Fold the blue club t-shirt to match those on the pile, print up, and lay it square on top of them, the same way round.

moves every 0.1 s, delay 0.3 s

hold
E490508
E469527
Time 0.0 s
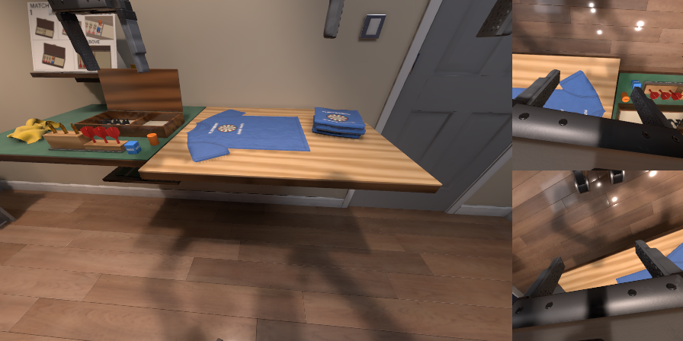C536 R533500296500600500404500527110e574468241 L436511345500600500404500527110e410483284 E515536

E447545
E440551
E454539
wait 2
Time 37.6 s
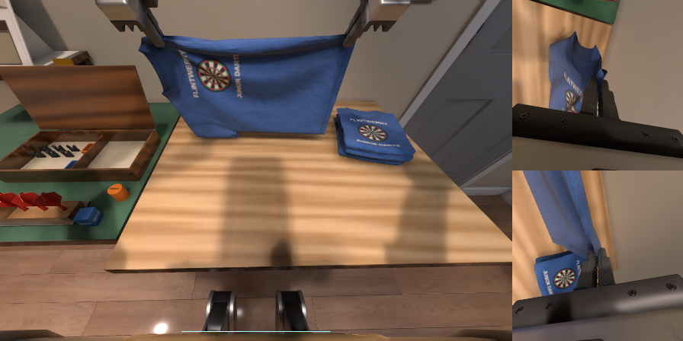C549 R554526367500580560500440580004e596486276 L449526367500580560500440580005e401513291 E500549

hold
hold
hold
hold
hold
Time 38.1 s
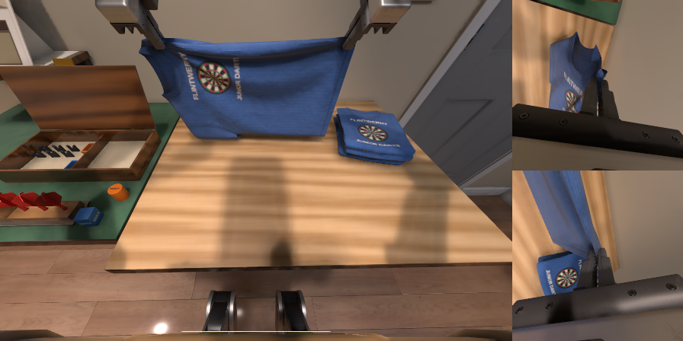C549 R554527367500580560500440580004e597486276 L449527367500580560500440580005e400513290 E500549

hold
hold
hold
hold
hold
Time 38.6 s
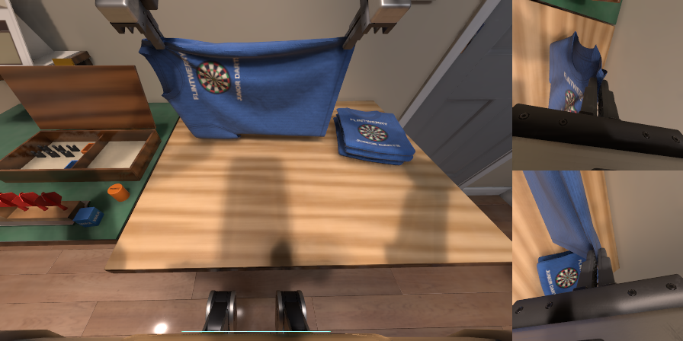C549 R554527367500580560500440580004e597486276 L449527367500580560500440580005e400513290 E500549

hold
hold
hold
hold
hold
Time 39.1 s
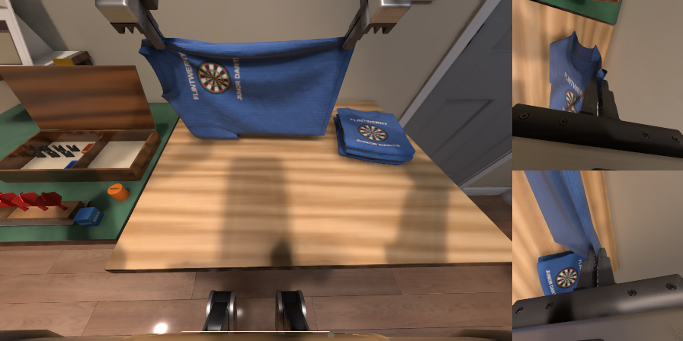C549 R554527367500580560500440580004e597486276 L449527367500580560500440580005e400513290 E500549

hold
hold
hold
hold
R501505493 L500505493499500500500
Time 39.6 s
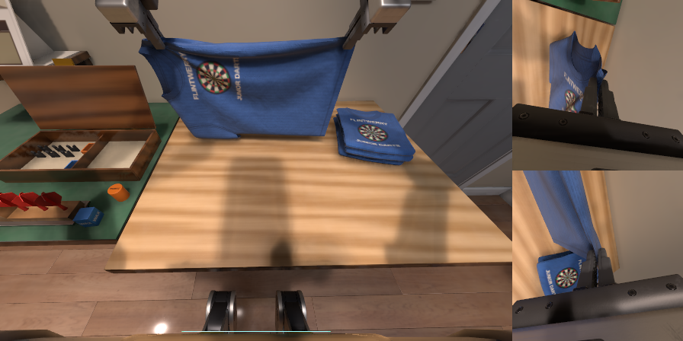C549 R554527367500580560500440580004e597486276 L449527367500580560500440580005e400513290 E500549

R501510486499500500500 L500511486e491502493
R501513482498500500500 L500513481498500500500
R500514481497500500500e512507495 L499514481
R500516480e513508495 L499516480497500500500
R501517479497500500500 L500517479497500500500
R501517478497500500500 L500518478497500500500
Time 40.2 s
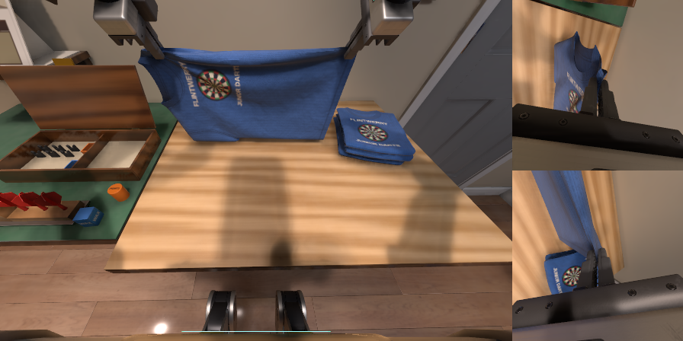C549 R554531361500581558500442581004e599487273 L449531361500581558500442581005e397514288 E500549

R501519478496500500500 L500520478496500500500
R500521478496500500500 L500521478495500500500
R500521477495501500500 L500521477495499500500
R500521476495500500500e510511497 L500521476496500500500
R501522476495500500500e512514498 L500521477496500500500
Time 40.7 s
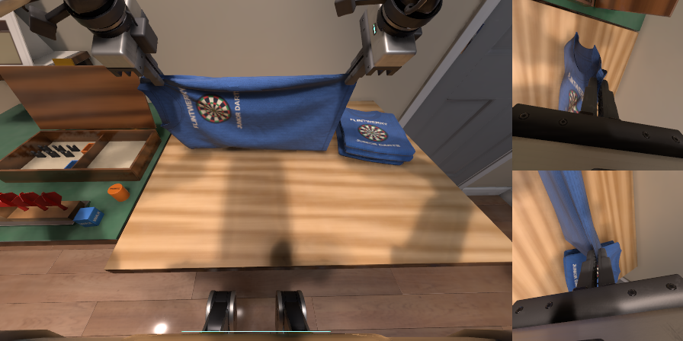C549 R555541350500584554500446584004e606490270 L449541350500585553500447585005e392518284 E500549

R501522477496500500500 L501522477495500500500
R500521477496500500500 L501521477495500500500
R500521478496500500500 L500521477496500500500
R500521478495500500500 L500520478496500500500
R501520479495500500500 L500520480496500500500
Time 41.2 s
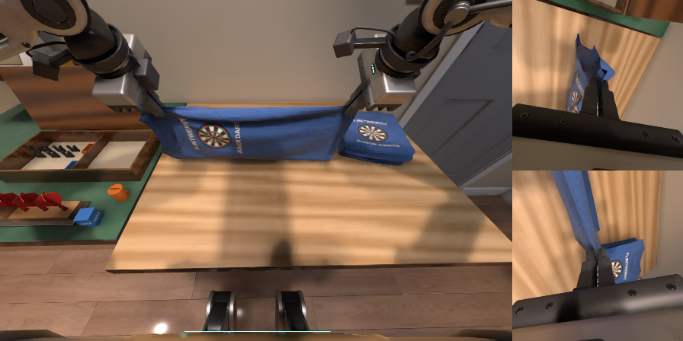C549 R555553337500588547500453588004e611496268 L449553337500589546500454589005e387522280 E500549

R501519480496500500500e507513499 L500519480496500500500
R500518481497500500500e507513499 L500518481496500500500
R500516482497500499500e505509499 L501517482496500500500
R500515483496500499500e503506500 L500516484496500500500
R500514485496500500500e503505499 L500514486
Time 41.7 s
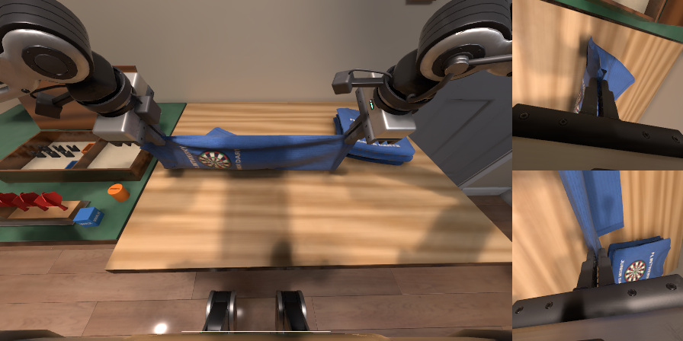C549 R554564326500592540500460592004e615500266 L449563325500591540500460591005e384526276 E500549

R501509491e502502499 L500508491498500500500
hold
hold
hold
hold
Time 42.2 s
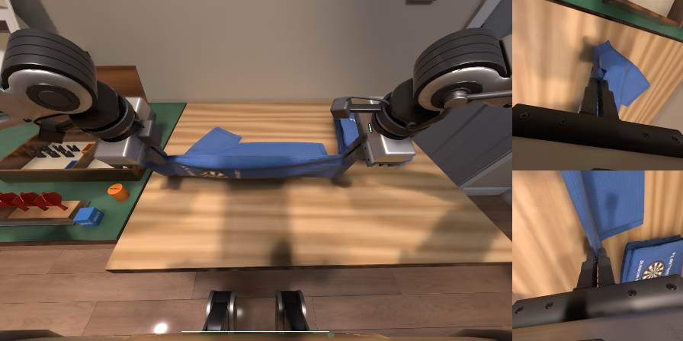C549 R555570319500593536500464593004e617504266 L449570319500593536500464593005e382528273 E500549

hold
hold
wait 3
R500503497499500500500 L500503497499500500500
R500507493498500500500 L500507493498500500500
R500510490497500500500e502508501 L500510490497500500500
